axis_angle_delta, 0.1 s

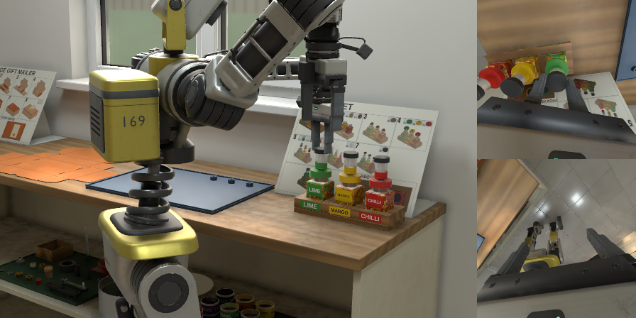R 276 -197 1179, 0 0 -100, 0 -100 0, 110. L 500 203 1025, 2 0 -100, -20 98 0, 38. Base. Camera -405 -1454 1427, 37 90 -23, 93 -37 1

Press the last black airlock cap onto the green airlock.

right position: 0.3 0.1 0.0; rotation: -0.31 0.95 -0.01 0.2
left position: 0.0 0.1 -0.2; rotation: -0.21 0.98 0.00 1.1; gripper: 5.2
base: 0.0 0.0 0.0
